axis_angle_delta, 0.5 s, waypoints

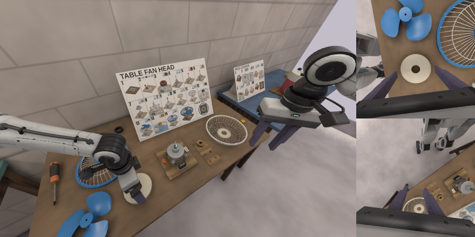R 380 -300 228, 0 0 -100, 28 96 0, 53. L 328 160 51, 0 0 -100, 84 54 0, 128. Base. Camera 153 -3 570, 73 -3 -68, -4 -100 0

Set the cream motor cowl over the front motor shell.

right position: 0.0 0.0 0.0
left position: 0.1 -0.1 -3.4; gripper: 12.8
base: 0.0 0.0 0.0
